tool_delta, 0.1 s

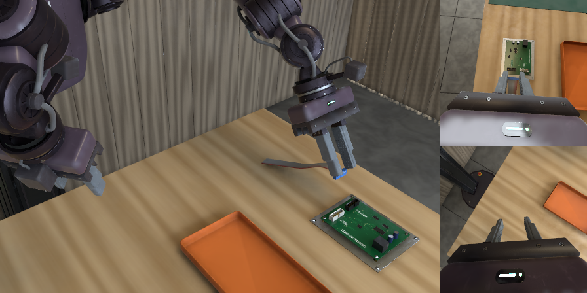R -192 412 489, 11 89 44, 96 1 -26, 46. L 203 487 622, 35 81 -47, -80 0 -60, 24. Camera 570, 0 58 81, 100 0 0

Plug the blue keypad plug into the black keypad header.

R500500500500500500500 L496497518501501497476
